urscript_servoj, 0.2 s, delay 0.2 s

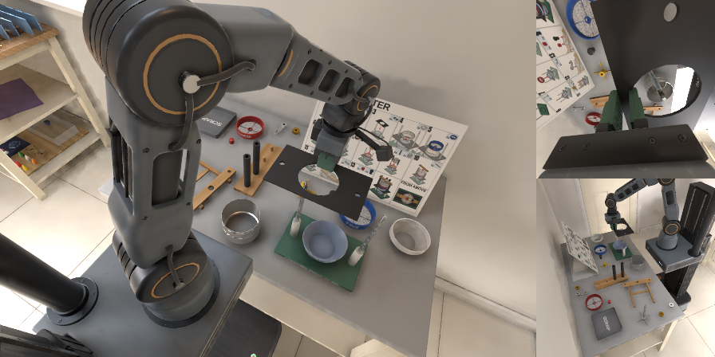R joints 26 8 113 0 58 65, 409 -170 284, 0 0 -100, -100 2 0, 14. Torso joints 509. Base. Camera -36 -217 741, 57 25 -78, 45 -89 5
servoj([0.4532, 0.1469, 1.9754, 0.0009, 1.0179, 1.1396])
rq_move(217)
set_torso([0.509])
set_base([0.000, 0.000, 0.0000])

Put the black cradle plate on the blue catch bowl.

servoj([0.5248, 0.1786, 1.9385, -0.0004, 1.0240, 1.0677])
rq_move(255)
set_base([0.000, 0.000, -0.0005])
